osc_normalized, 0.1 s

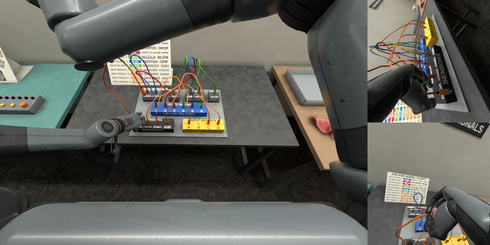R 530 209 450, 16 31 -94, 90 -43 1, 0, tips 17 37 108, 24 51 109, 6 45 63, -14 42 56. L 509 245 100, 53 28 -80, -46 89 0, 25, tips 16 -26 123, 25 -67 124, 6 -67 124, -14 -67 121. Base. Head 0 57. Camera 120 0 714, 54 0 -84, 0 -100 0

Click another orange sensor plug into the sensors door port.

[0.000, 0.000, 0.000, 0.000, 0.000, 0.000, 1.00, 0.000, 0.000, 0.000, 0.000, 0.000, 0.000, 0.000, 0.000, 0.000, 0.000, 0.000, 0.000, 0.000, 0.000, 0.000, 0.000, 0.000, 0.000, 0.49, 0.000, 0.000, 0.000, 0.000, 0.000, 0.000, 0.000, 0.000, 0.000, 0.000, 0.000, 0.000, 0.000, 0.000, 0.000, 0.000, 0.000]
